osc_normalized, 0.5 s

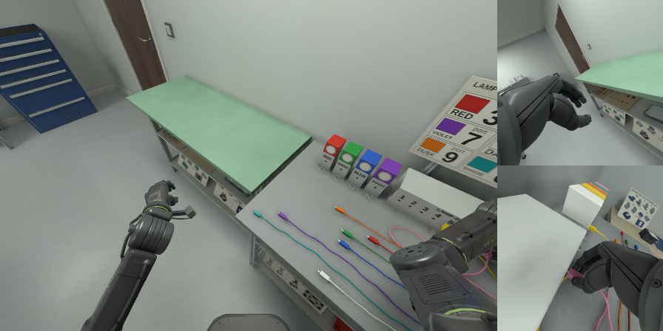R 322 -730 905, 17 -17 -97, -69 -72 0, 7, tips 11 29 103, 20 49 105, 5 50 104, -9 36 47, -18 35 43. L 460 233 1015, 52 -2 -85, -76 -48 -45, 21, tips 12 -23 104, 19 -57 106, 6 -56 105, -9 -34 56, -18 -32 50. Base. Head 0 48. Camera 130 0 1512, 67 0 -74, 0 -100 0

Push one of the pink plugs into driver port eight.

[0.040, -0.008, -0.003, 0.000, 0.000, 0.000, 1.00, 0.027, 0.108, -0.094, -0.017, -0.070, -0.037, -0.004, -0.059, -0.039, 0.000, 0.000, 0.000, 0.000, 0.000, 0.000, -0.002, 0.003, 0.001, 0.000, 0.000, 0.000, 0.47, 0.000, 0.000, 0.000, 0.000, 0.000, 0.000, 0.000, 0.000, 0.000, 0.000, 0.000, 0.000, 0.000, 0.000, 0.000, 0.000, 0.000, 0.000, 0.000, 0.000]
